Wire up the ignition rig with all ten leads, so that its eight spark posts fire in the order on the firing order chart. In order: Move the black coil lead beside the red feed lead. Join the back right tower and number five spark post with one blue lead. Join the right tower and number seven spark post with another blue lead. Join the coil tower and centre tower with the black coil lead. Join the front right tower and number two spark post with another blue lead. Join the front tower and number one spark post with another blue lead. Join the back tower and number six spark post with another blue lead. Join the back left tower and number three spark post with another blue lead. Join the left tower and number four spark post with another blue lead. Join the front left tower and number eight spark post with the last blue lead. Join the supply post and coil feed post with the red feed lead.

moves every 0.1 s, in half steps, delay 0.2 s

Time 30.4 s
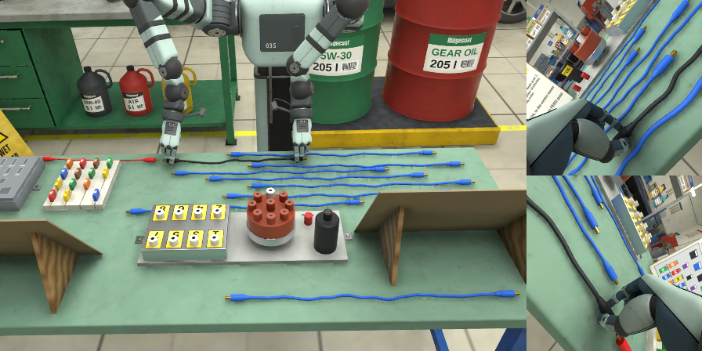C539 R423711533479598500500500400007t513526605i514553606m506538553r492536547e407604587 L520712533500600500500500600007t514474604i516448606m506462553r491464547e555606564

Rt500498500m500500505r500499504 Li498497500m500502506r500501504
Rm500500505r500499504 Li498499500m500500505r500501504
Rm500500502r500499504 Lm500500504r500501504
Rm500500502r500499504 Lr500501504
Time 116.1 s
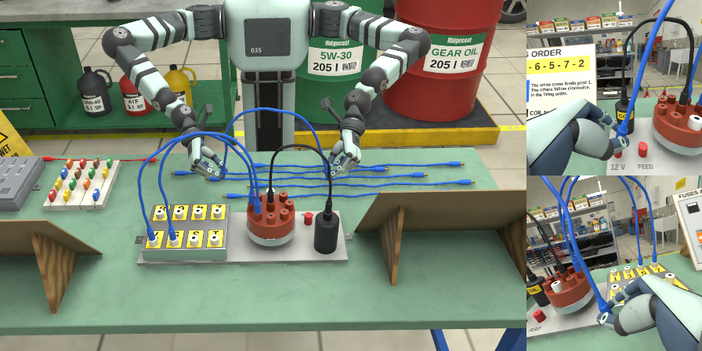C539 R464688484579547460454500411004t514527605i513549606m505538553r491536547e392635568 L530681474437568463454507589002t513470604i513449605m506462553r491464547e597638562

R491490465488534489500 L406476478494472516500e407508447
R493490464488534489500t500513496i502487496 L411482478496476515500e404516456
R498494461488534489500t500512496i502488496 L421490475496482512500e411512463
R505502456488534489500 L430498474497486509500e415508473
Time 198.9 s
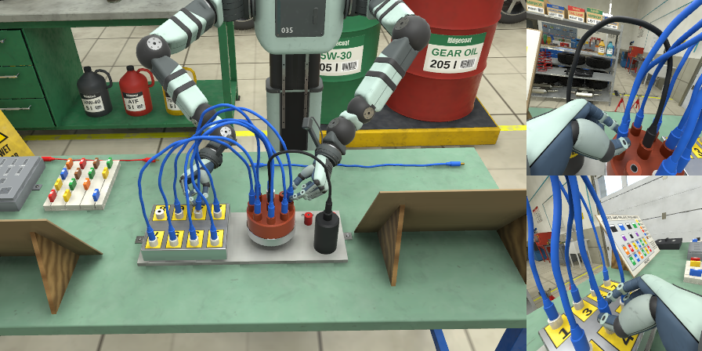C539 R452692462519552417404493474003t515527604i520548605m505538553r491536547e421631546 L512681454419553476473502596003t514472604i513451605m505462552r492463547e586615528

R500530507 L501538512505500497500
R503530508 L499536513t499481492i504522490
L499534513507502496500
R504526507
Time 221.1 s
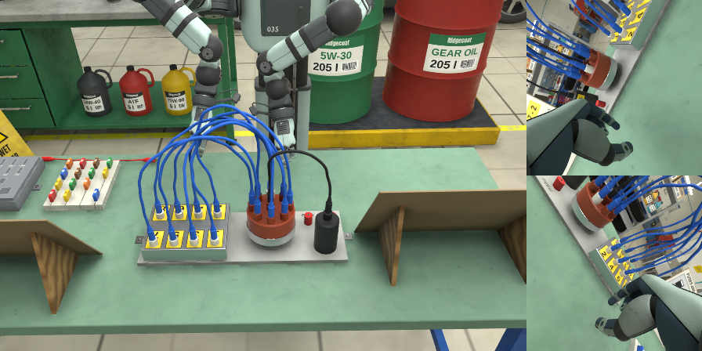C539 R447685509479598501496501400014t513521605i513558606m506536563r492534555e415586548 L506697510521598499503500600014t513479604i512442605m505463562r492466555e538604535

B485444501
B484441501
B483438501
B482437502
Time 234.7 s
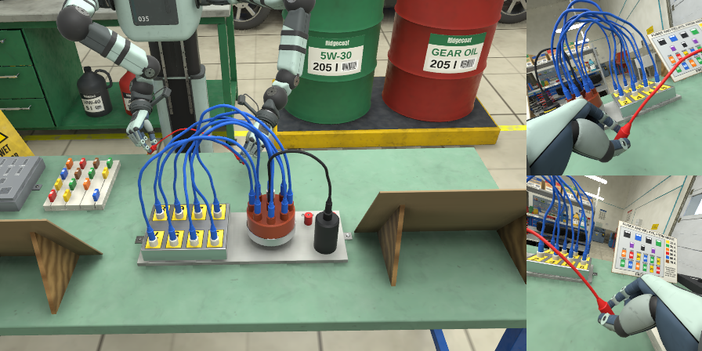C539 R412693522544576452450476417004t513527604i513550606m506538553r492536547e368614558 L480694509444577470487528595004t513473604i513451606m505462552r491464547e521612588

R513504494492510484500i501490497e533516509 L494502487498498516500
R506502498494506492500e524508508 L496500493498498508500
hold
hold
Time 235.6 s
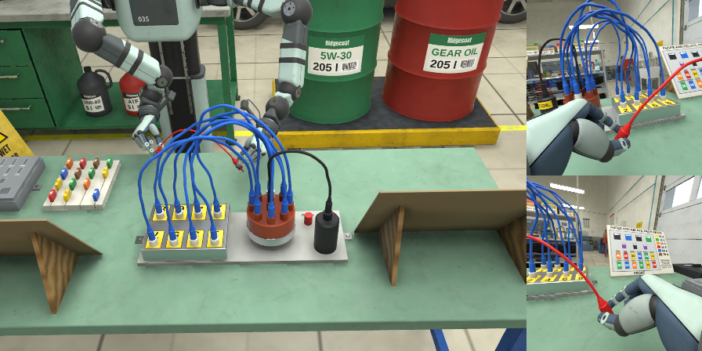C539 R416694518548565441439476424004t514528604i513550606m506538553r492536547e375623560 L478695504433566467480527594004t513473604i513451606m505462552r491464547e519619586

R493498504e508490502
hold
hold
L499496503
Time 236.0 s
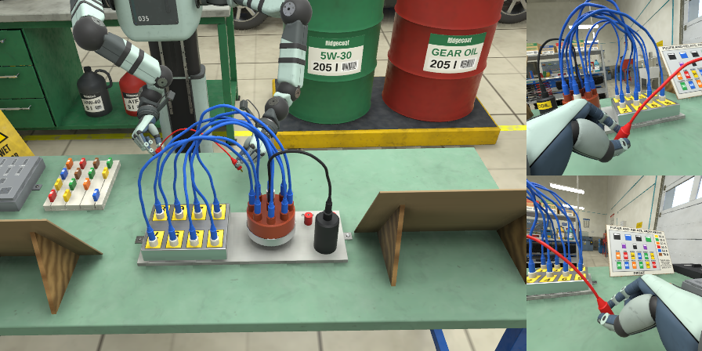C539 R416694519548565441439476424004t513527604i513549605m506538553r492536547e376622560 L477695504433566467480527594004t513473604i513451606m505462552r491464547e518619585

hold
B501504500
B504512500
B506520499
B509527499
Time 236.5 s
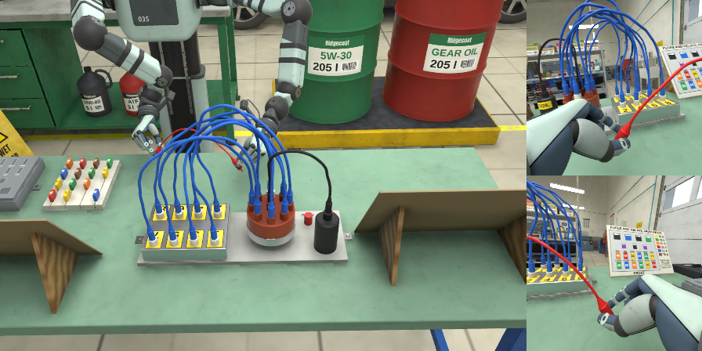C539 R416694518548564441439476424004t513527604i513549605m506538553r492536547e377622560 L478695504433566467480527594004t513473604i513451606m505462552r491464547e519619585

B511534499
B513540498
B514546498
B516550498
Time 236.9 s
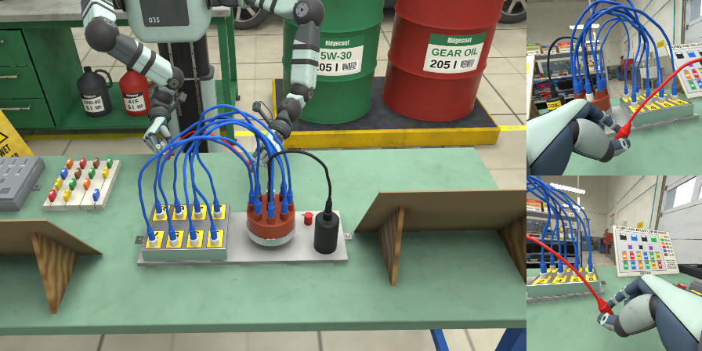C539 R429694514548565441439476425004t513527604i513549605m506538553r492536547e392622555 L491695500433566467480527594004t513473604i513451606m505462552r491464547e534619580

B517554498
B518557498
L498498501 B519559498
B520561498
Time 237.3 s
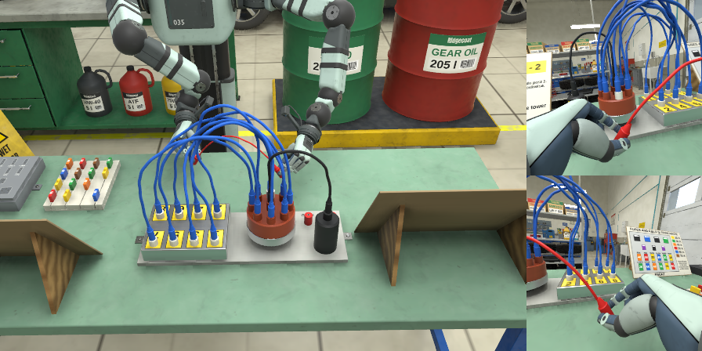C539 R448694508548565440438476425004t513527604i513549605m506538553r492536547e409622550 L509695494432566467481527594004t513473604i513451606m505462552r491464547e551619574

B519561498
B519560497
B518557497
B518555498
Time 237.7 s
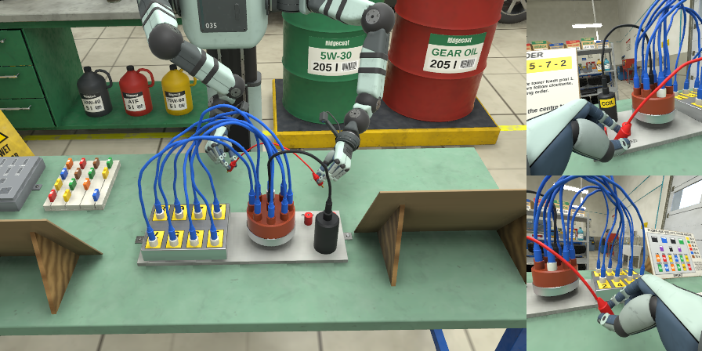C539 R473694500547565440438476425004t513527604i513549605m506538553r492536547e434622542 L535695485432566468481527595004t513473604i513451606m505462552r491464547e577619566

B516552498
B515547498
B513541499
B511534499
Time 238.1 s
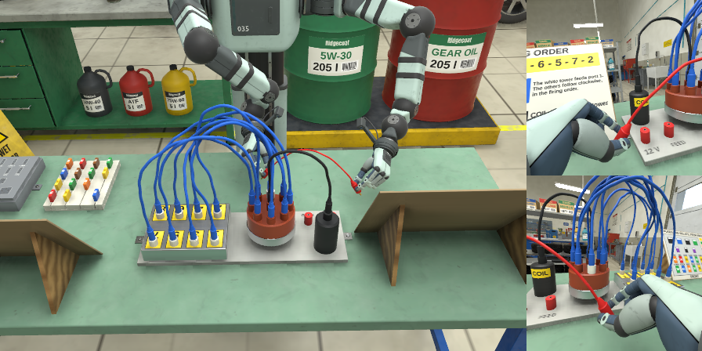C539 R499694492547565440437476426004t513527604i513549605m506538553r492536547e462622533 L560695476432566469482527595004t513473604i513451606m505462552r491464547e605619555

B509527499
B506521499
B504514499
Rt500511497i501491497
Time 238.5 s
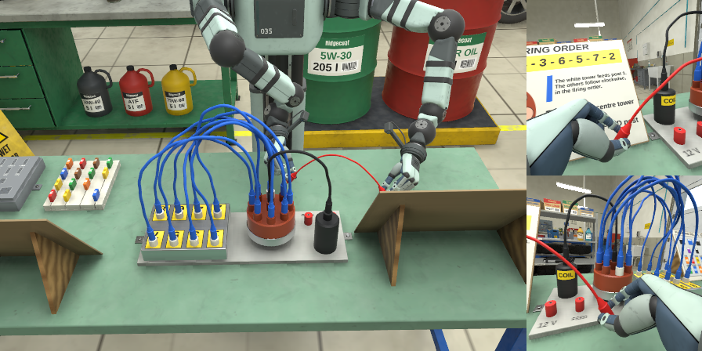C539 R512694487547565440437476426004t513527604i513549605m506538553r492536547e474622529 L574695471432566469482527595004t513473604i513451606m505462552r491464547e617619551

hold
hold
hold
hold
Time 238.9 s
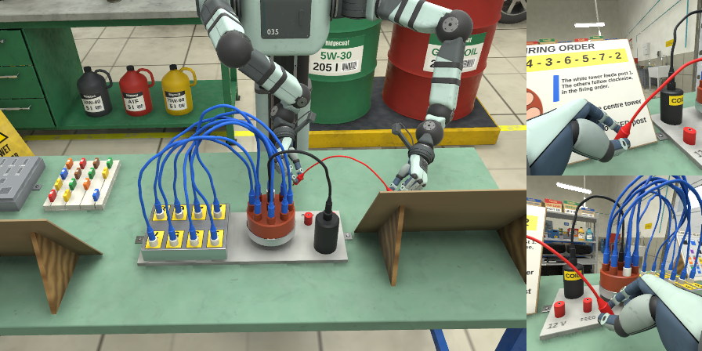C539 R515694486546565439437476426004t513527604i513550606m506538553r492536547e476622529 L576695470432566469482527595004t513473604i513451606m505462552r491464547e619619550

hold
hold
hold
hold
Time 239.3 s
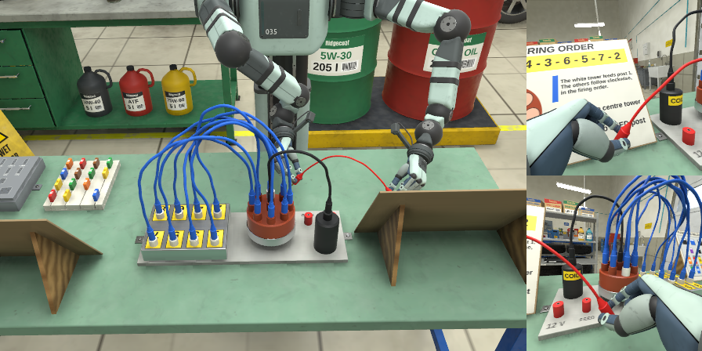C539 R514694486546565439437476426004t513527604i513550606m506538553r492536547e476622529 L576695470432566469482527595004t513473604i513451606m505462552r491464547e619619550

R496498498498502494500 L487496502501500504500
R497496492496506491500 L476496499502500511500
R499494484493510483500 L461494495507498517500
R502494477491514475500 L448494494509498525500
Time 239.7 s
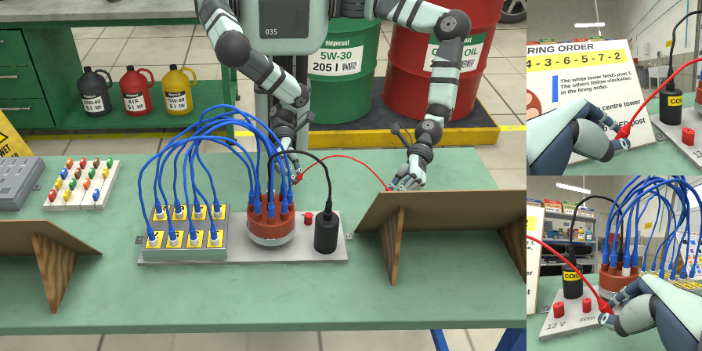C539 R514694486547564439436477427004t513527604i513550606m506538553r492536547e476622529 L575695470431565469482526595004t513473604i513451606m505462552r491464547e619619550

R501492473488516472500e493522500 L437492492510498529500
R502492470490516471500e481524501 L435494493508498531500
R501492468489516469500e483522499 L432494492508498531500
R502494467487516470500e491520501 L434498491510500529500
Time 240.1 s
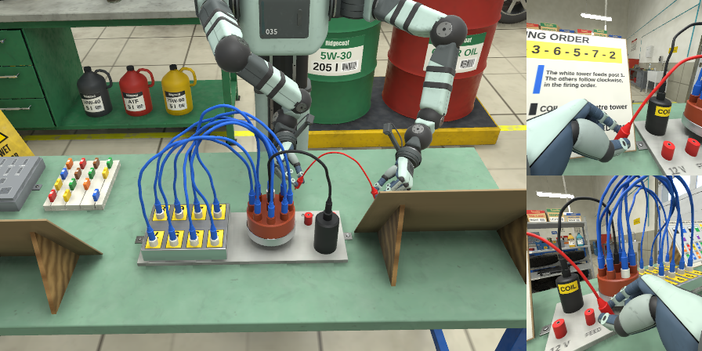C539 R515692479550549429425485436004t513528604i513550606m506538553r492536547e473627529 L562693468420552472476515596004t513473604i513451606m505462552r491464547e614623546

R508500466490514473500 L436500490509500528500
R513506462491514475500 L441508491507498524500
R521514462493510478500t501512496i502489496 L448514491505498518500
R521516467494508484500t501514495i502487495 L458516492504498514500
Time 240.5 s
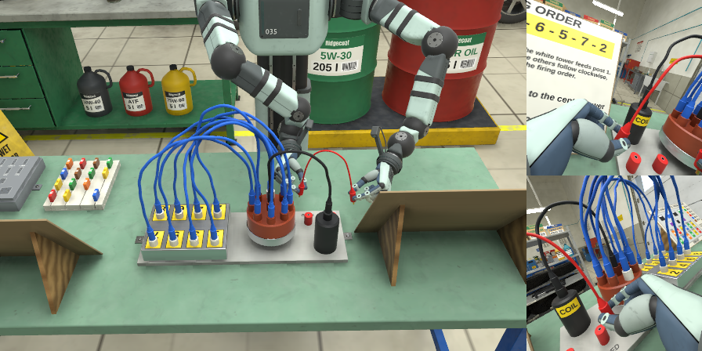C539 R516692471550532420416497446004t513528604i513550606m506538553r492536547e475631530 L548693466410536474474503596004t513473604i513451606m505462552r491464547e608630542

R516512477496504491500t502516494i503484494 L472514494
R508508490t502518493i503482493 L484508498501500504500
R502502499499500498500t502515494i503484494r500501500 L491502501
Rt501509497i502490497
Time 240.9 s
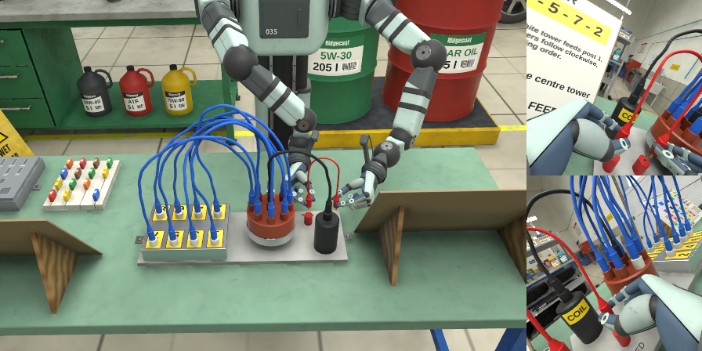C539 R520695464549524416413503450003t513528604i513550606m506538553r492536547e481634533 L540696464408528474473498596004t513473604i513451606m505462552r491464547e603635540

R497498502
hold
Ri501489496
hold
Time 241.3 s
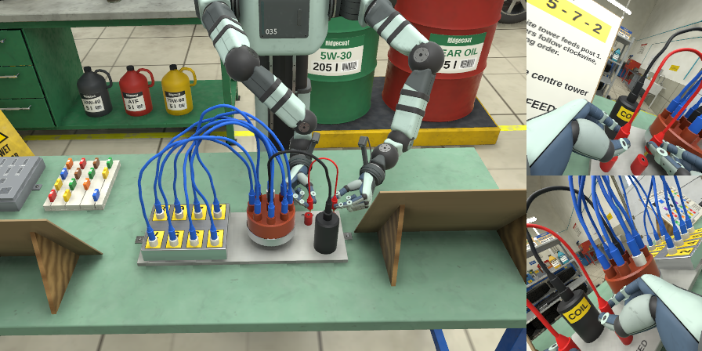C539 R521695463549523416413503450004t513528604i514551606m506538553r492537547e481634533 L540697464407527474473498596004t513473604i513451606m505462552r491464547e602636540

hold
hold
hold
hold
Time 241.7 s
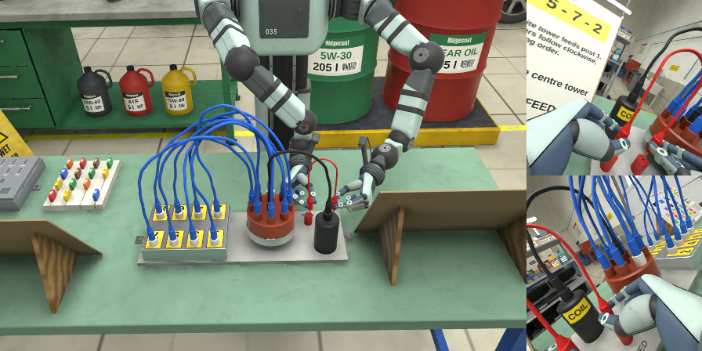C539 R521695463549523416413503450004t513528604i513550606m506538553r492537547e481634533 L540697464407527474473498596004t513473604i513451606m505462552r491464547e602636540

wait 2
R495504503e493508500 L497504502t502489497
R492510506e491512501 L495508503
R492514506e494512502 L494512502
R496514505501500502500e498512504 L496512501
R499512503501500509500e504514507 L498514504
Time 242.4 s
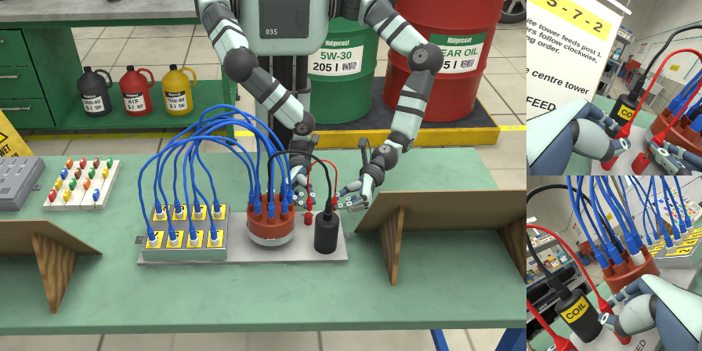C539 R520696463549523416413503450004t513528604i513550606m506538553r492537547e480635533 L540698464407527474473498596004t513473604i513451606m505462552r491464547e602637540

R502510503501500512500e509512506 L501512504498500501500
R502508503501500509500e506510506 Lt501488496i502511496
Rt499512496i502487496 L498506504t501486495i502513495
Rt500514495i503485495 Lt501484494i503516494
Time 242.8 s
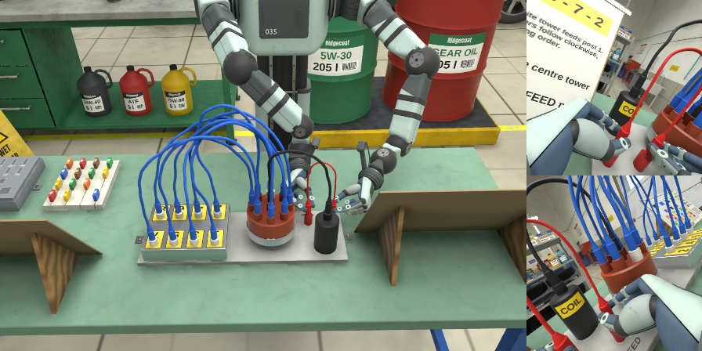C539 R520699464548526416413499450004t514528604i513550605m506538553r492537547e480637533 L539700464407526474473499596004t514473604i513451606m505462552r491464547e600640540

Rt500516494i503483493 Lt501482494i503518493
Rt500519493i503481492 Lt501481492i504520491
Ri503480491 Lt501480492i504522490
Rt501522491i503478490 Lt501479492
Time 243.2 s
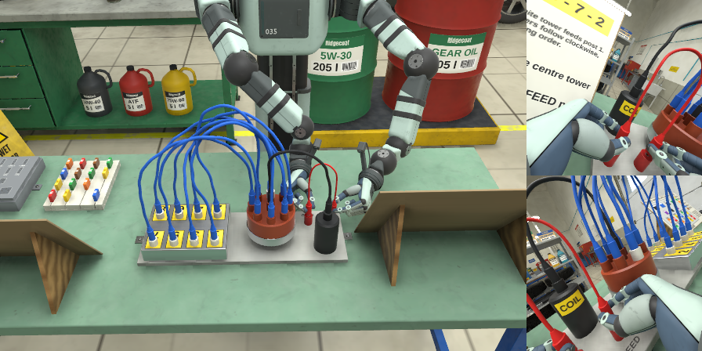C539 R520700464547527416413498451003t514528604i514550606m506538553r492537547e480638534 L539700464407526474473499596003t514472604i513450606m505462552r491464547e600640540

hold
Li504522490
hold
hold
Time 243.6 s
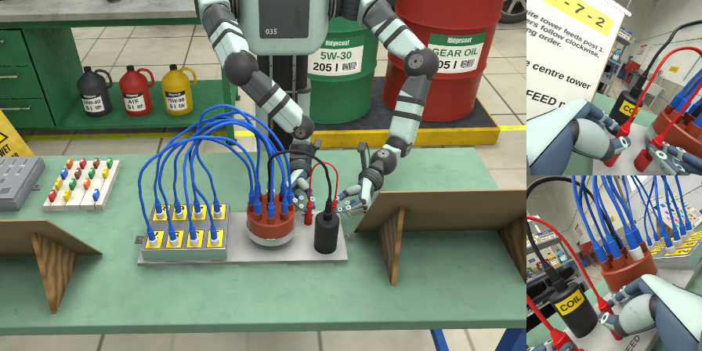C539 R520700464547527416413498450003t514528604i515549606m506538553r492537547e480638534 L539700464407526474473499596003t514472604i513451606m505462552r491464547e600640540

R498504504 L496504505
R499510506501500502500 L496504508
R499516506 L497510509
R500520507503500501500 L498518508502500499500
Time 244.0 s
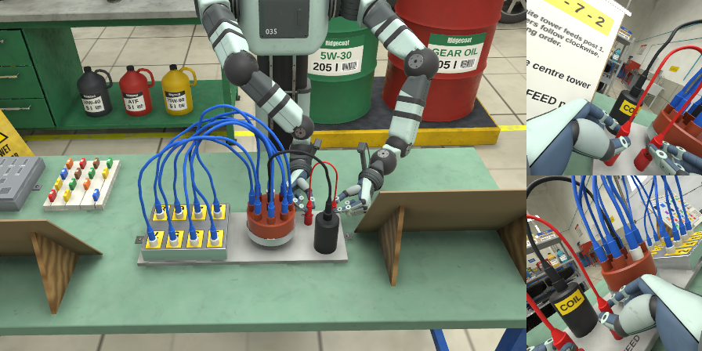C539 R520700464547527416413498451003t514528604i515550606m506538553r492537547e480638534 L539701464407526474473499596003t514472604i514451606m505462552r491464547e600640540

R500520507 L498524508503500498500
R501520509506498501500 L498530511
R501520509 L498528511505502497500
Rt498520492i502476489
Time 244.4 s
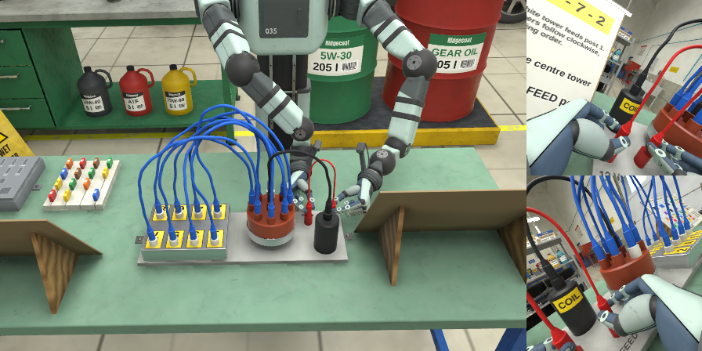C539 R520701464547527416413497451002t517529604i515550606m506538553r492537547e481639535 L539702465407526473472499596003t515471604i515450606m505462552r491464547e599642540

Li503524489
hold
hold
L498518511
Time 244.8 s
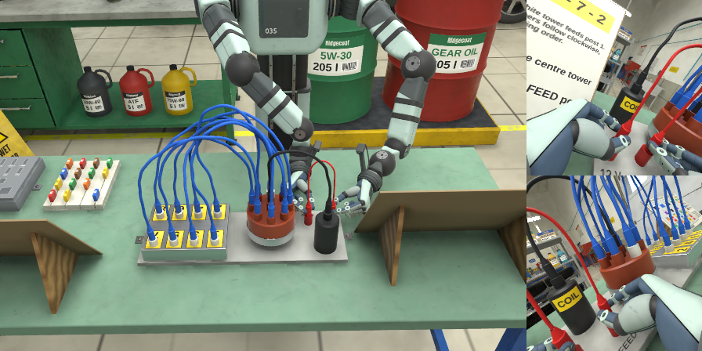C539 R520702464547528416413497450002t517529604i515550606m506538553r492537547e481640535 L539703465407526474472499596002t515471604i514450606m505462552r491464547e599642540

hold
hold
R500510507t499510497i501487496 L498516511t500490497i502513496
R500508507t501500500i500499500 L499514510t500501500i500501500
R499502506t500499500i500501500 L498510508i500499500
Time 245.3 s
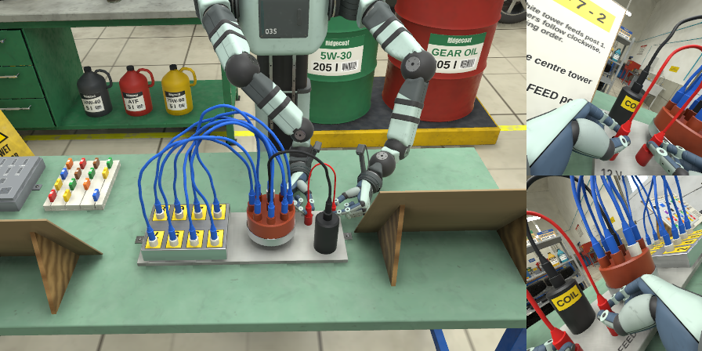C539 R520702464547528416413497450003t517529604i514551606m506538553r492537547e481639535 L539703465407526474473499596002t515471604i513449606m505462552r491464547e599642540

R497496502 L498504504
R496492501t499499500i500500499 L497492502t499501500i500501499
R497492502t499499500 L498488501t500502500i500500499
Rt499495500i500505500 L498488501t500505500i500496499
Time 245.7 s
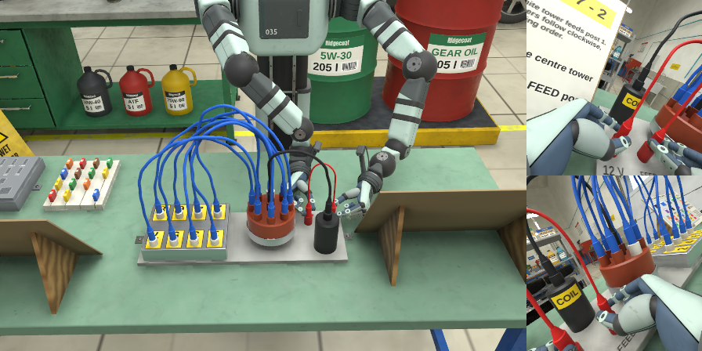C539 R520702464547529417413498450006t517527604i514553606m506538553r492537547e480639534 L539704465407528475473497596005t515472604i513447606m505462552r491464547e599641540

R496494505t497492500i499507499m500499504r500499504 L498490501t499508500i500494499m500500502r500501504
R492492510t497494500i499506499m500498506 Lt498506500m500501506r501502505
R488488518t497499500i499500499m500499506r500499504 Lt498503500i499498500m500502507r501502506
R482482527498494497500t498498500i499501500m499500505r500499504 Lm500501506
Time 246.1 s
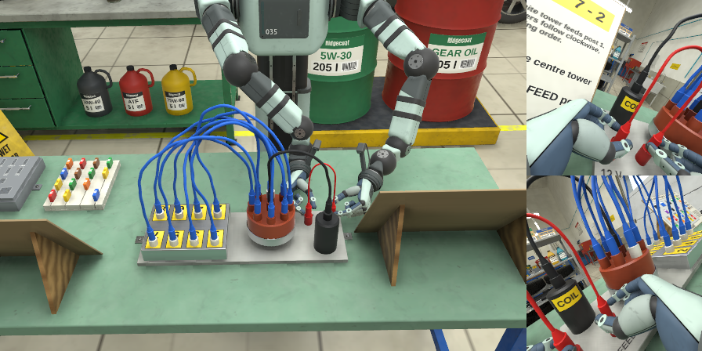C539 R519701465547529417413498450014t515521604i514558605m506536556r492536550e479638533 L539702465407528475473497596014t514479604i513442605m505462554r491465550e600640540

R476480533495486496500t499495500i500504500m499501504r500499504 Li500501500m500500502r500501503
R474482534494476494500t499492500i499507500m500500502 Lm500500502r500500502
R473486532492470491500i500506500m500500502r500499502 Lm500500502
R474486529490468492500 L503496505r500500501
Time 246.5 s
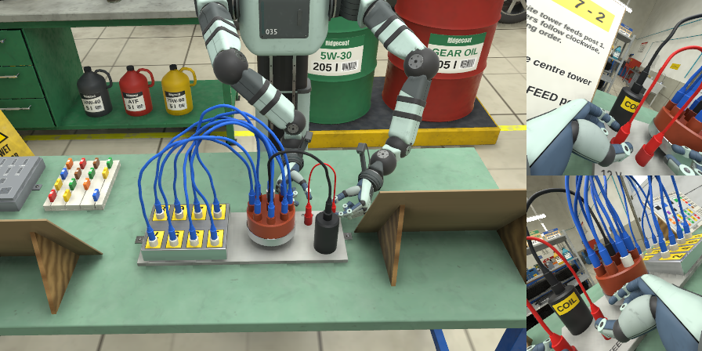C539 R516697470554526420417498444018t513518604i513561605m505536561r492535554e473635531 L539702464407528475473497596014t513479604i512441605m505464560r492466554e600640540

R474486529490466492500 L509492506m500500502
R472486530490466492500 L516486506
R473486528491470494500 L520486508
R482490517495482496500 L512490507
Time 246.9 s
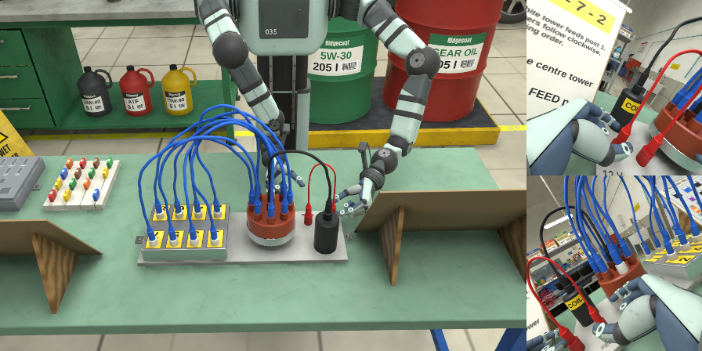C539 R512694478576516437436498423025t512513604i513565605m505536562r492534555e477620529 L541701465407528475473497596014t513479604i513442605m505464562r492466555e602639540

Re509494503 L502496503
R497498502
R494498502e492494496 L498498501t500502500i500498500
R483494514500498500500 L509492506t500505500i500495500
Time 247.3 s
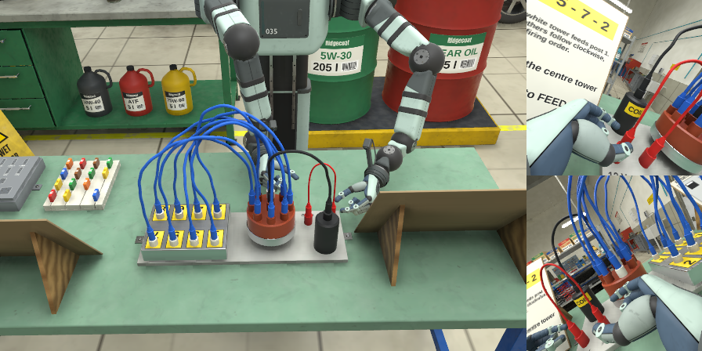C539 R510692480581513443443497418025t512513604i513565605m505536562r492534555e481618530 L543700465407528475473497596014t513479604i513442605m505464562r492466555e603637541

R464486533500496500500 L527484511t500507500i500493500
R445480551501502502500 L539478515
R430478561506512506500 L545474518498500501500
R427476560509520506500 L547474517
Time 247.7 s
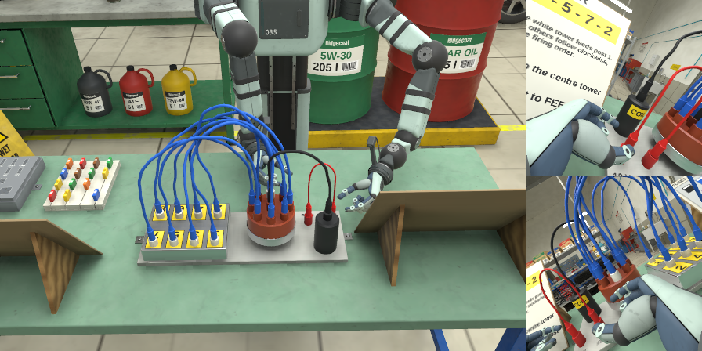C539 R505691484582514444444497417025t512513604i513565605m505536562r492534555e480615530 L547698466407528475473497596022t513484604i513436605m505464562r492466555e605636542

R434478556512524507500e418476485 L547474517
R467484541509528506500e406500488 L547474517
R507490522506530506500e395534493 L549474516497500499500
R542496498504530507500e403572499 L548476514e528488527
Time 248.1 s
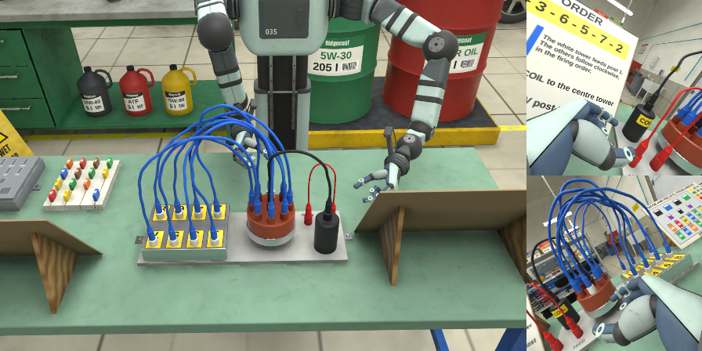C539 R491687496571522433432500427025t512513604i513565605m505536562r492534555e466610527 L558692470407527474473498596025t513486604i513434605m505464562r492466555e612631546

R565498478500530507500 L543478515
R561498476499526506500 L535482513
R544498483501518504500 L525484509
R524498493 L512490507
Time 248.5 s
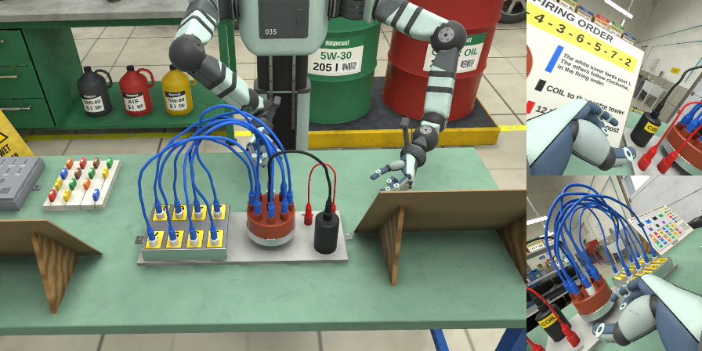C539 R500686494553527419416498445025t512513604i513565605m505536562r492534555e447623527 L568688472407527474473499596025t513486604i513434605m505464562r492466555e619627552

R507500500500502500500 L501496504500498500500
R499500503
hold
hold
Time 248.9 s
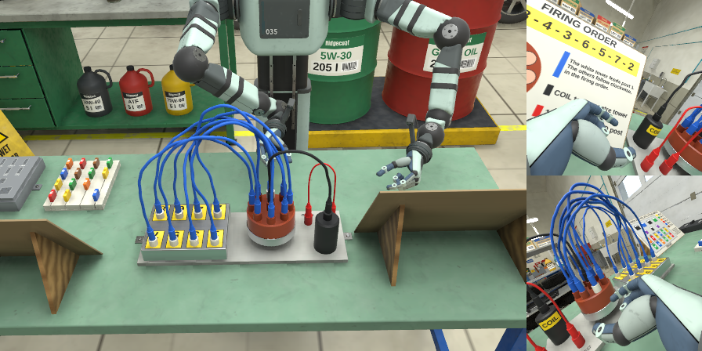C539 R504686492547528416413497450025t512513604i513565605m505536562r492534555e448632529 L571686473407527473472498596025t513486604i513434605m505464562r492466555e621626554

hold
hold
hold
hold
hold
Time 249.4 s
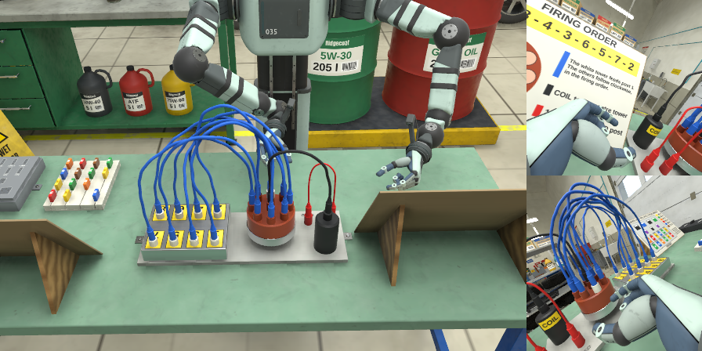C539 R504686492547528416413497450025t512513604i513565605m505536562r492534555e448632529 L571687473407527473472498596025t513486604i513434605m505464562r492466555e621626554

hold
hold
hold
hold
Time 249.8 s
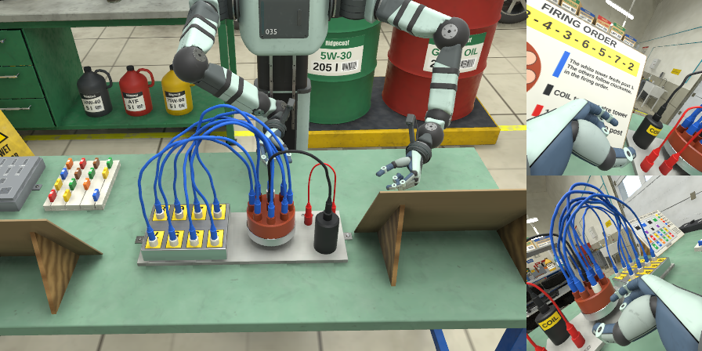C539 R504686492547528416413497450025t512513604i513565605m505536562r492534555e448632528 L570687473407527473472498596025t513486604i513434605m505464562r492466555e621626554

hold
hold
hold
hold
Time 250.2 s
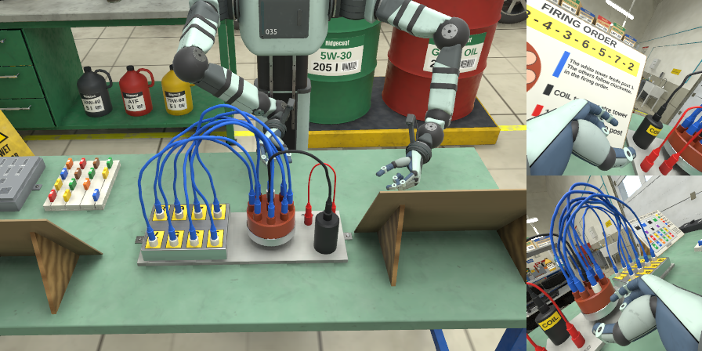C539 R504686492547528416413497450025t512513604i513565605m505536562r492534555e448632528 L570687473407527473472498596025t513486604i513434605m505464562r492466555e621626554

done
